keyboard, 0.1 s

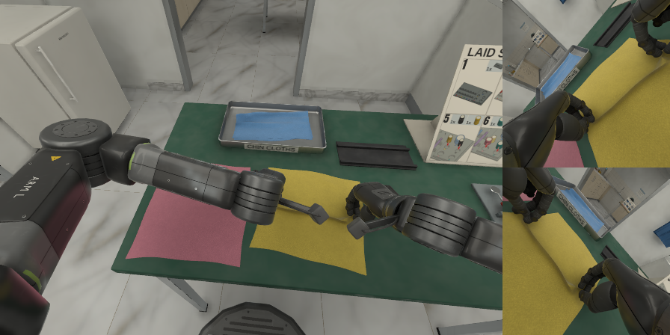R 247 503 255, 6 100 5, -13 -4 99, 0, tips 17 41 123, 25 55 125, 8 55 125, -10 43 56, -22 42 51. L 43 503 288, -6 100 3, -31 1 -95, 0, tips 16 -56 117, 26 -53 124, 5 -40 119, -10 -43 56, -22 -42 51. Base. Head 6 49. Camera 517, 0 78 62, 100 1 0

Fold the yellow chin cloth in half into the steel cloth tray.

L> thumb -1 11 5 index 1 -8 3 middle 0 -8 3
